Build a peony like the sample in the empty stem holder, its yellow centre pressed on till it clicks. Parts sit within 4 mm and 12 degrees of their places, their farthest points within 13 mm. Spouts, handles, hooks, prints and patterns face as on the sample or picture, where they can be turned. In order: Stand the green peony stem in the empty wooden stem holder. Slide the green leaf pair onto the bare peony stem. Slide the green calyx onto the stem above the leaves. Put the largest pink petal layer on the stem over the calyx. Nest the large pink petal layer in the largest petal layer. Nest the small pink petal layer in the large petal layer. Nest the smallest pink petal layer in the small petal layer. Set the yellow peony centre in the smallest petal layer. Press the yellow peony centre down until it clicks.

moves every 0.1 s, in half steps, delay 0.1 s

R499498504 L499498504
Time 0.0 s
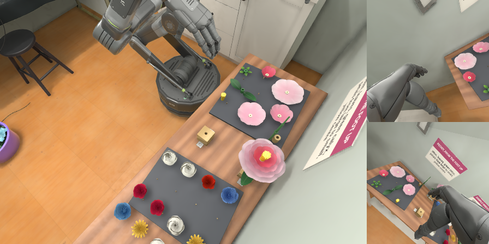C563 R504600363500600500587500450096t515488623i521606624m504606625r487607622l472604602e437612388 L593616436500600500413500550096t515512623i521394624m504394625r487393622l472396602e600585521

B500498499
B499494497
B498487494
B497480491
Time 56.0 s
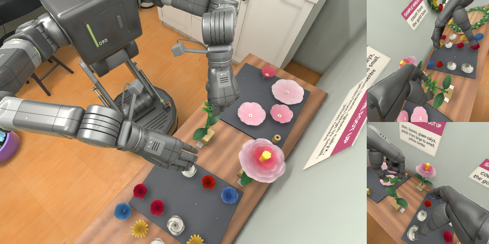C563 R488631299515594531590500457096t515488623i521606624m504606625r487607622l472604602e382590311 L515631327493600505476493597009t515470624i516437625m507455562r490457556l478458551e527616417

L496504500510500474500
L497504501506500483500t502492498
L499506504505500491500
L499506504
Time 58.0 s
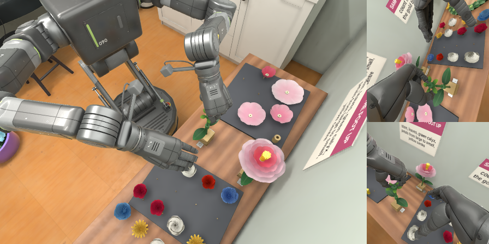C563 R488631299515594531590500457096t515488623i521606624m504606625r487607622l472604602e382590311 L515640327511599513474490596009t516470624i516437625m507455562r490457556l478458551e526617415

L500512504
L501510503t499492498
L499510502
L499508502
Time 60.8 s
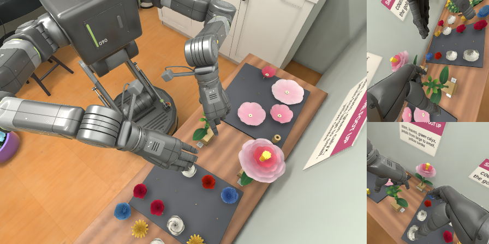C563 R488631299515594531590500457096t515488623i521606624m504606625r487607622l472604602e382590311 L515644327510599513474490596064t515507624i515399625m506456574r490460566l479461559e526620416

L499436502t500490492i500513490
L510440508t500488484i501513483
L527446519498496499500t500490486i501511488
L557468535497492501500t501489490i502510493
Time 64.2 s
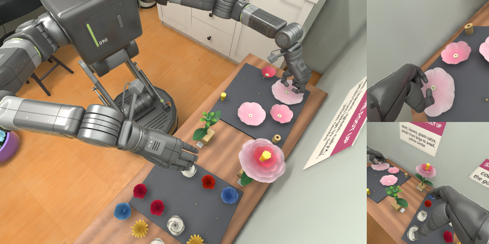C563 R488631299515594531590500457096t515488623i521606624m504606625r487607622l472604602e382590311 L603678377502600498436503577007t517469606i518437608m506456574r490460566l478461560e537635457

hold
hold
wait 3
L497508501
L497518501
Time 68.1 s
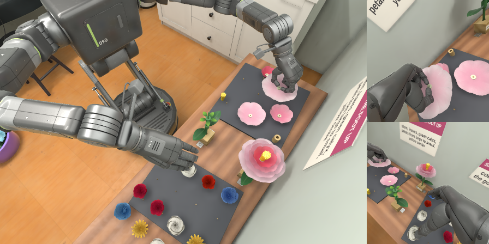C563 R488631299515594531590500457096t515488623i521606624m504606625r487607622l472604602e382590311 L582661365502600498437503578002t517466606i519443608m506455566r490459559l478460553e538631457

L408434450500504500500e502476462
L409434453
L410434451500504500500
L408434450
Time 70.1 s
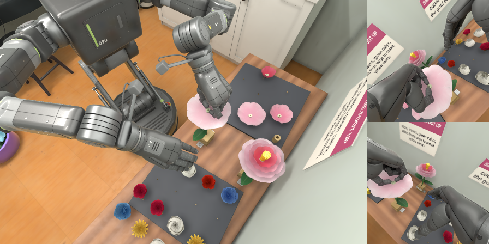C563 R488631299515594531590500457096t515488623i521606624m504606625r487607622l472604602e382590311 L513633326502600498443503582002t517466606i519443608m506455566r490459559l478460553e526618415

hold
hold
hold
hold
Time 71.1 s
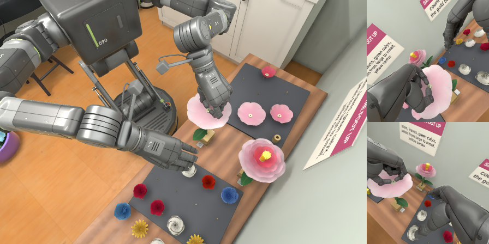C563 R488631299515594531590500457096t515488623i521606624m504606625r487607622l472604602e382590311 L513633326502600498443503582002t517466606i519443608m506455566r490459559l478460553e526618415

Lt501497499i500503498
hold
hold
L499500502
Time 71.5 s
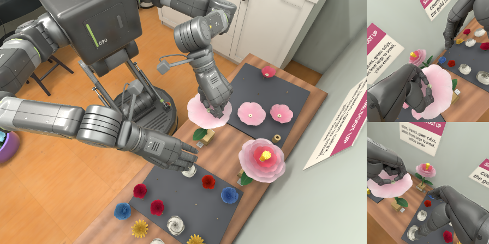C563 R488631299515594531590500457096t515488623i521606624m504606625r487607622l472604602e382590311 L514633326502600498443503582002t518466606i518443608m506455566r490459559l478460553e526618415

L501504503e503496503
L501506503
L503506503
L500506504
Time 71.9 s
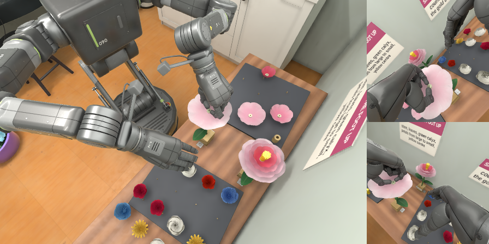C563 R488631299515594531590500457096t515488623i521606624m504606625r487607622l472604602e382590311 L514634326502600498443503582002t518466606i518443608m506455566r490459559l478460553e527617416

L500506504
L499506504
L499506502
L499506502
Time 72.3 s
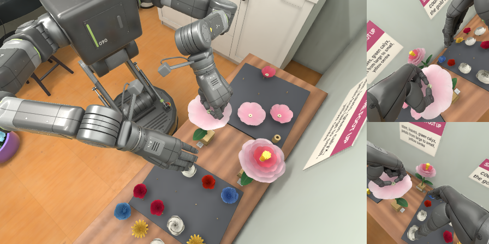C563 R488631299515594531590500457096t515488623i521606624m504606625r487607622l472604602e382590311 L514636327502600498443503582002t518466606i518443608m506455566r490459559l478460553e527619416

L499508502
L499508502
L499510502
L499510502
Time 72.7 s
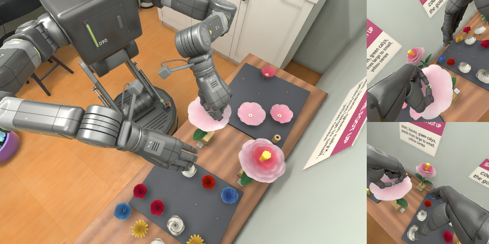C563 R488631299515594531590500457096t515488623i521606624m504606625r487607622l472604602e382590311 L514638327502600498443503582002t518466606i518443608m506455566r490459559l478460553e527619417

L499510504
L499510504
L501510503
L501510503
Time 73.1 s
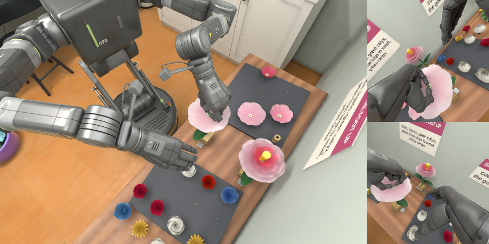C563 R488631299515594531590500457096t515488623i521606624m504606625r487607622l472604602e382590311 L514640327502600498443503582002t518466606i518443608m506455566r490459559l478460553e527621417

L501510503
L499510502
L499510502
L499508502
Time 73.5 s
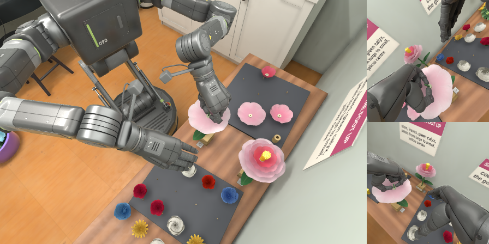C563 R488631299515594531590500457096t515488623i521606624m504606625r487607622l472604602e382590311 L514643327502600498443503582002t518466606i518443608m506455566r490459559l478460553e527623417

L499508502
L499506502
L499506504
L499506504
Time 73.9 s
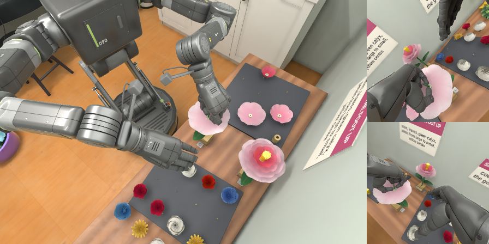C563 R488631299515594531590500457096t515488623i521606624m504606625r487607622l472604602e382590311 L514644327502600498443503582002t518466606i518443608m506455566r490459559l478460553e527623418

L499506502
L499498502
hold
hold
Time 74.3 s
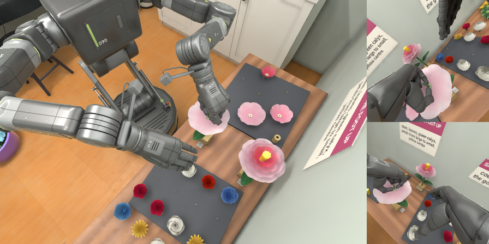C563 R488631299515594531590500457096t515488623i521606624m504606625r487607622l472604602e382590311 L514644327502600498443503582002t518466606i518442608m506455566r490459559l478460553e527624418

hold
hold
hold
Lt500498499i500502500
Lt500499500i500501500
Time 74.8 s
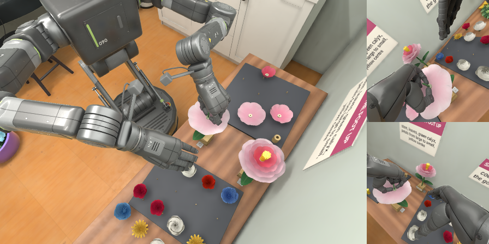C563 R488631299515594531590500457096t515488623i521606624m504606625r487607622l472604602e382590311 L514644327502600498443503582002t518466606i518443608m506455566r490459559l478460553e527624418

Lt500501500i500499500
Lt500502500i500498500
Lt500503500i500497500
Lt500503501i499497500
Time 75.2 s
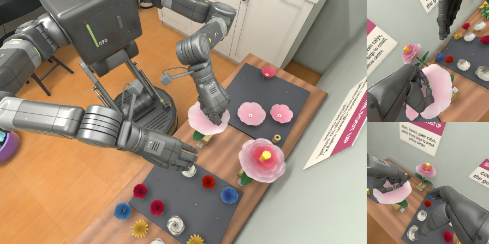C563 R488631299515594531590500457096t515488623i521606624m504606625r487607622l472604602e382590311 L514644327502600498443503582004t518467606i518442608m506455566r490459559l478460553e527624418

Lt500503500i499497500
Lt500503500i499497500
hold
Li500498500
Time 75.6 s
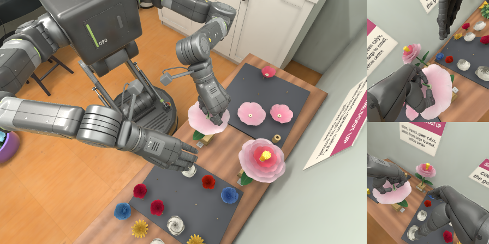C563 R488631299515594531590500457096t515488623i521606624m504606625r487607622l472604602e382590311 L514644327502600498443503582009t518471606i518438607m506455566r490459559l478460553e527624418

L499494502
L499484502t500499501m500501508r500501507l501501506
L499470502t499498500i500502500m500501507r500501506
L501458503t499497499i500503499m500500503r500500502l500500502
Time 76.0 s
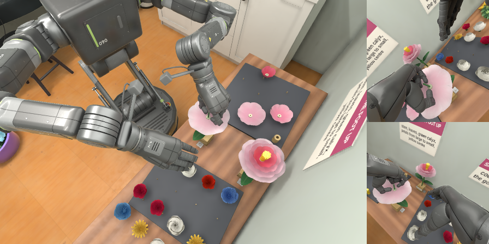C563 R488631299515594531590500457096t515488623i521606624m504606625r487607622l472604602e382590311 L514643327502600498443503582009t518471606i518437607m506457571r490460563l479461557e527623417

L500452504t500499500i500500501m500500502r500500502l500500502
L499456502l500500501
L499466502i500498501
L499482502
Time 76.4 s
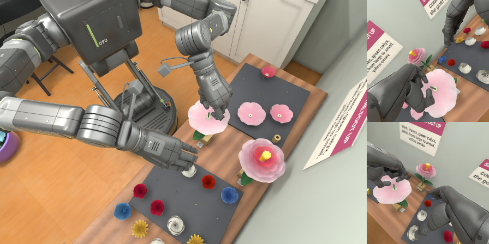C563 R488631299515594531590500457096t515488623i521606624m504606625r487607622l472604602e382590311 L514635327502600498443503582007t518469606i518437608m506457574r490460566l479461559e527619416

L499490502
hold
hold
hold
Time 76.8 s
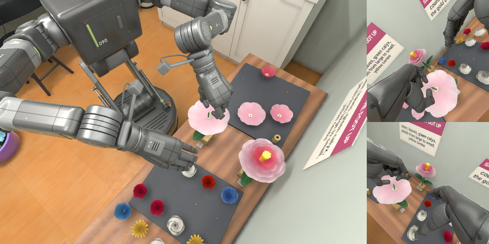C563 R488631299515594531590500457096t515488623i521606624m504606625r487607622l472604602e382590311 L514634327502600498443503582007t518469606i518437608m506457574r490460566l479461559e526618416

hold
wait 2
Lt500501501i499499502
Lt500507509i498491511
Lt501518516i497475516
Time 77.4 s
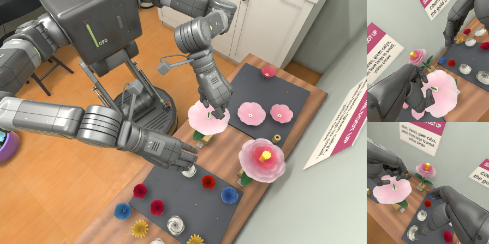C563 R488631299515594531590500457096t515488623i521606624m504606625r487607622l472604602e382590311 L514634327502600498443503582008t518469607i518436609m506457574r490460566l479461559e526618416

Lt500535515i498466512
Lt499533508i500473505
Lt499521501
Lt497508499
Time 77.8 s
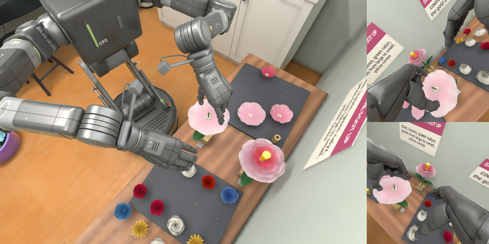C563 R488631299515594531590500457096t515488623i521606624m504606625r487607622l472604602e382590311 L514634327502600498443503582058t518502625i515401625m506457574r490460566l479461559e526618416

Lt498504499i500496499
hold
hold
L515498516497500497500t500496501i500509501
L534500534493500495500t500490501i500511502
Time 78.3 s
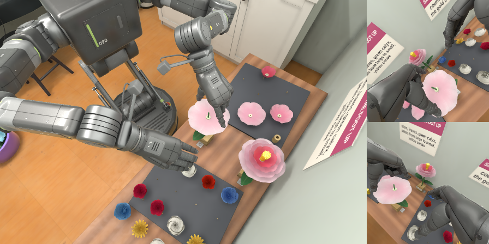C563 R488631299515594531590500457096t515488623i521606624m504606625r487607622l472604602e382590311 L514634327502600498443503582071t515512623i515395624m506457574r490460566l479461559e526618416

L560500557488498491500t500485501i500511501
L577502572485498490500t500488500i500511500e546520594
L587512582483498487500t500489500i500512500
L588524583482498487500t500488500i500511500
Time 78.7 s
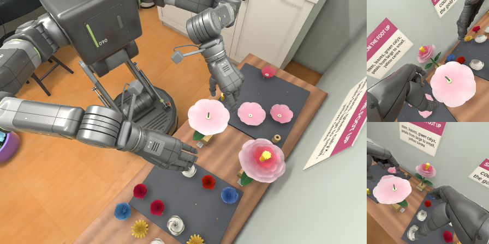C563 R488631299515594531590500457096t515488623i521606624m504606625r487607622l472604602e382590311 L526634337508599490443513581047t516496624i515411625m506457574r490460566l479461559e533621427

L580548577482498487500t500487500i500512500
L573568568482498487500t500489500i500512500
L560592557482500487500t500491500i500512500
L549602546482500487500t500491500
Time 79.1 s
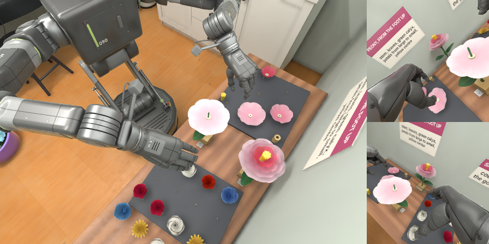C563 R488631299515594531590500457096t515488623i521606624m504606625r487607622l472604602e382590311 L542644350517596478444528578025t515482625i515427626m506457574r490460566l479461559e538629451

L540608541483498487500t500491500i500506500e488546588
L535602537483498489500t500499499i500504499r500500499e484538575
L527580530486500491500t500494498i501511498m500500498r500500498l500500499e486528554
L517556522489500494500t499500500i500501500m499500500r499500500l500501500
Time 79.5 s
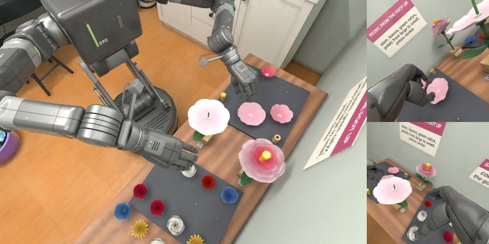C563 R488631299515594531590500457096t515488623i521606624m504606625r487607622l472604602e382590311 L550664357524591467446541574014t515474624i516435625m507457574r490460566l479461559e536638468

L509528510t500493499i500504499m500500499r500500499l500500499
Lt500502501i499496501m500500501r500500501l500500501
Lt500499500i499500500
L497498501t500501501i499496501m500500501
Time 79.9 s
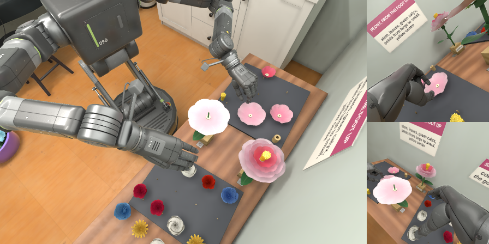C563 R488631299515594531590500457096t515488623i521606624m504606625r487607622l472604602e382590311 L552669359526590464447544572009t515471624i516437625m506457573r490460566l479461559e535641473

hold
Li500498500
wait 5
L498496499
hold
hold
L498498499
hold
hold
L497512501
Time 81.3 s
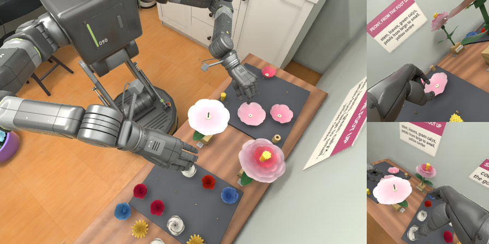C563 R488631299515594531590500457096t515488623i521606624m504606625r487607622l472604602e382590311 L552669359526590465447544572011t515471625i515435625m506457574r490460566l478461560e535641473

L497526501
L499538497
L502534494
L504526491
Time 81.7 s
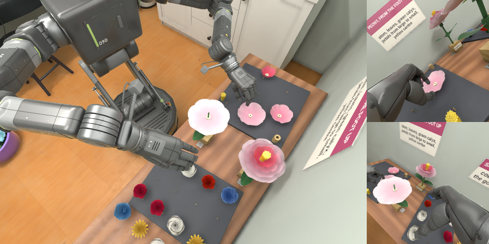C563 R488631299515594531590500457096t515488623i521606624m504606625r487607622l472604602e382590311 L552674359526590465447544572011t515471625i515435625m506457574r490460566l478461560e534643473

L506516489
L505506493501500498500
L501502496
hold
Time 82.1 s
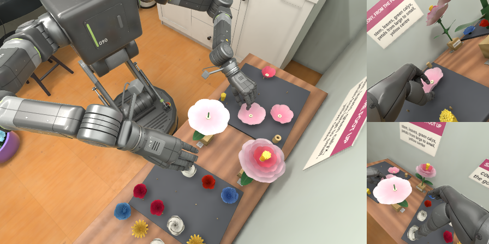C563 R488631299515594531590500457096t515488623i521606624m504606625r487607622l472604602e382590311 L553678357526590465447544572011t515472625i515435625m506457574r490460566l478461560e533645471

hold
hold
Lt500497500i500501501
Lt500494500i500504501
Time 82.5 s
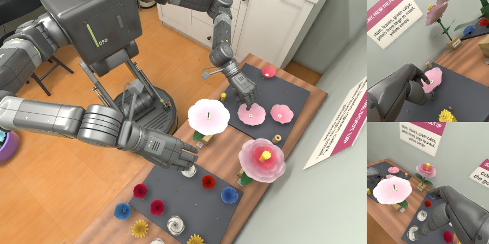C563 R488631299515594531590500457096t515488623i521606624m504606625r487607622l472604602e382590311 L553678357527590465447544572011t515472625i515435625m506457574r490460566l478461560e533645471

Lt500494500i500505500
Lt500494500i501508500
Lt500495500i501507500
Lt500495500i501507500
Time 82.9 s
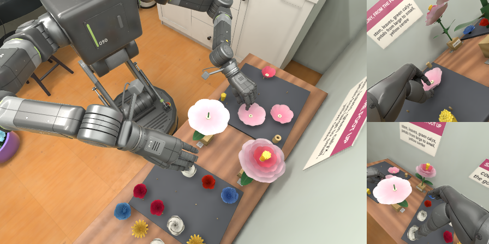C563 R488631299515594531590500457096t515488623i521606624m504606625r487607622l472604602e382590311 L553678357527590465447544572002t515465625i516440626m506457574r490460566l478461560e533645471

Lt500495500i501507499
Lt500495500
Lt500496498i501505498m500500499r500500499l500500499
Lt500495498i501506498m500500497r500500497l501500497
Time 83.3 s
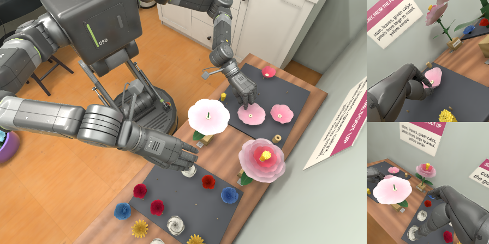C563 R488631299515594531590500457096t515488623i521606624m504606625r487607622l472604602e382590311 L553678357527590465447544572000t515461625i517446626m506457574r490460566l478461560e533645471

Lt500496498
Lm500500497r500500497l501500497
Li500505498m500500497r500499498l500499498
hold
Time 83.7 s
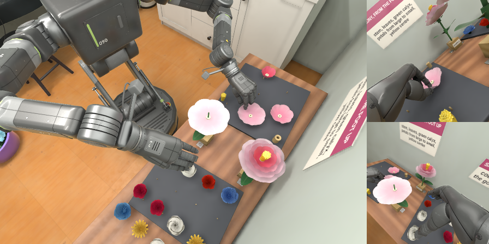C563 R488631299515594531590500457096t515488623i521606624m504606625r487607622l472604602e382590311 L553678357527590465447544572000t515461625i517447626m506457571r490460563l479461557e533645471

hold
L497486501
L497474501
L499456502
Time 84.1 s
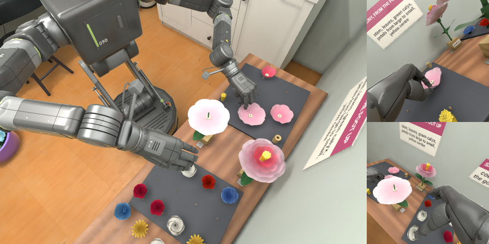C563 R488631299515594531590500457096t515488623i521606624m504606625r487607622l472604602e382590311 L553678357526590465447544572000t515461624i516447626m506457569r490459562l479460556e533645471

L497444501498500499500r500499499l500500499
L490420498493502495500e511470500
L482402495488504493500
L474388495483506489500
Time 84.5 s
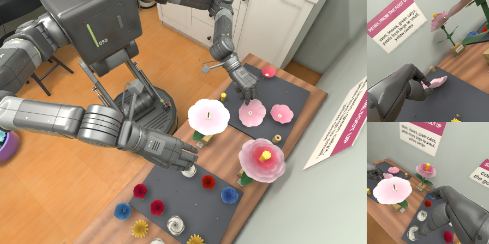C563 R488631299515594531590500457096t515488623i521606624m504606625r487607622l472604602e382590311 L553668357527589463447546572000t515461624i516447625m506457569r490458561l479460555e535641471

L471384493479508488500
L469382492479508488500
L469384492479508488500e508476497
L464384488477510487500e508478490
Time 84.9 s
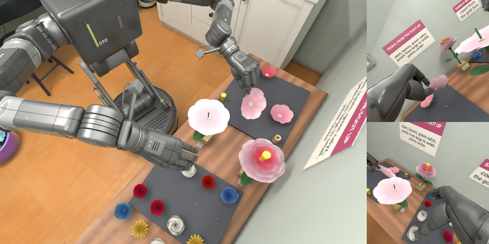C563 R488631299515594531590500457096t515488623i521606624m504606625r487607622l472604602e382590311 L548646355532582452454558568000t515461624i516447625m506457569r490458561l479460555e536637472

L453394484475510486500e505486481
L428418475473510486500e501510464
L408448467474510484500e496530449
L393484461475510486500e487550437
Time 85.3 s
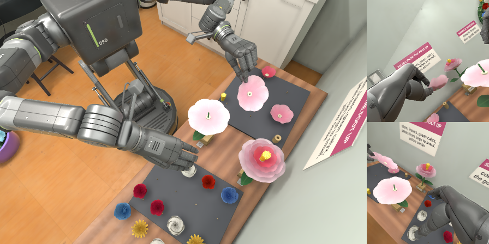C563 R488631299515594531590500457096t515488623i521606624m504606625r487607622l472604602e382590311 L539626351535570438464571560000t515461624i516447625m506457569r490458561l479460555e537634468

L390504458477508487500e479562430
L392516459479508488500e472566427
L399518462481506488500e469564430
L421514470484506492500
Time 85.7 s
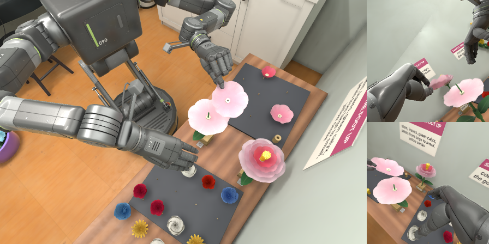C563 R488631299515594531590500457096t515488623i521606624m504606625r487607622l472604602e382590311 L519625343537556426474583550000t515461624i516447625m506457569r490458561l479460555e534645455

L443508481488504493500
L471502491
L488500498
hold
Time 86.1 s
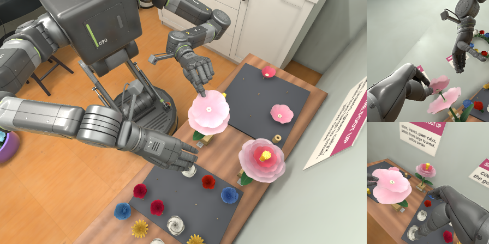C563 R488631299515594531590500457096t515488623i521606624m504606625r487607622l472604602e382590311 L507627338537548421480588544000t515461624i516447625m506457569r490458561l479460555e529653447

hold
hold
hold
hold
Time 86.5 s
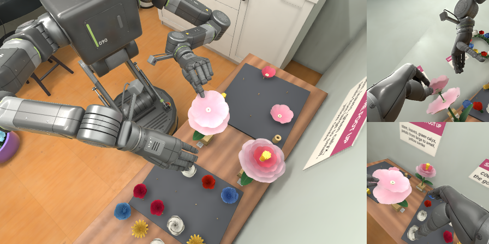C563 R488631299515594531590500457096t515488623i521606624m504606625r487607622l472604602e382590311 L507627338537548421480588544000t515461624i516447625m506457569r490458561l479460555e529653447

L500498504t502495499i501504499m500500499
hold
hold
hold
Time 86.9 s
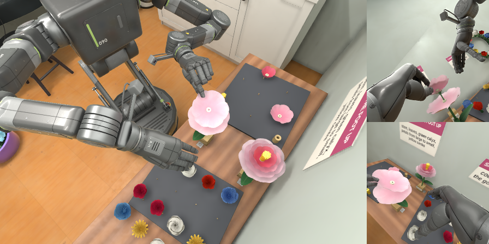C563 R488631299515594531590500457096t515488623i521606624m504606625r487607622l472604602e382590311 L507627338537548421480588544000t516460625i517447626m506456568r490458561l479460555e529653447

hold
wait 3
Lt500496498
hold
hold
